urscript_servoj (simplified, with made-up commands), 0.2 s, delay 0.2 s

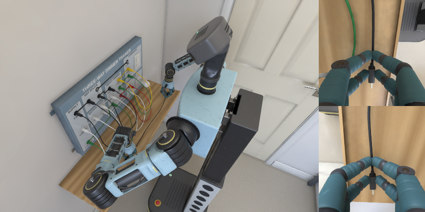R joints 50 83 -89 106 75 -54 23, 349 -406 47, 0 3 -100, 100 7 0, 0, tips 19 -5 130, 19 6 131, -19 13 131, -19 -10 131. L joints 53 46 -94 114 54 -72 75, 340 132 41, 0 -4 -100, -100 -1 0, 0, tips 19 5 131, 19 -5 132, -19 -12 131, -19 11 131. Torso joints 798. Base. Camera 2 545 1016, 26 -62 -74, -90 -43 5
right: servoj([0.8803, 1.4521, -1.5459, 1.8530, 1.3032, -0.9484, 0.4094])
right: rq_move(255)
right: set_thumb([0.019, -0.005, 0.130])
right: set_index([0.019, 0.006, 0.131])
right: set_middle([-0.019, 0.013, 0.131])
right: set_ring([-0.019, -0.010, 0.131])
left: servoj([0.9292, 0.8016, -1.6332, 1.9929, 0.9420, -1.2601, 1.3052])
left: rq_move(255)
left: set_thumb([0.019, 0.005, 0.131])
left: set_index([0.019, -0.005, 0.132])
left: set_middle([-0.019, -0.012, 0.131])
left: set_ring([-0.019, 0.011, 0.131])
set_torso([0.798])
set_base([0.000, 0.000, 0.0000])

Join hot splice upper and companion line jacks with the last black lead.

right: servoj([0.9852, 1.5542, -1.4259, 2.0974, 1.3680, -1.1582, 0.1992])
right: set_thumb([0.019, 0.006, 0.125])
right: set_index([0.019, -0.013, 0.120])
right: set_middle([-0.019, -0.009, 0.121])
right: set_ring([-0.019, 0.010, 0.121])
left: servoj([1.0167, 0.7785, -1.6307, 2.2518, 0.9712, -1.4193, 1.2079])
left: set_thumb([0.019, -0.009, 0.124])
left: set_index([0.019, 0.018, 0.119])
left: set_middle([-0.019, 0.007, 0.122])
left: set_ring([-0.019, -0.008, 0.121])
set_base([0.000, 0.000, -0.0001])
